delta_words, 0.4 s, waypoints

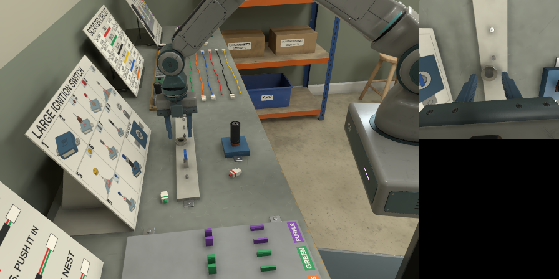R -108 522 848, 1 100 0, 100 -1 10, 46. Base. Camera 567, -2 54 84, 100 4 0

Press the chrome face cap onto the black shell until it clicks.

R down 13 tipaway 0
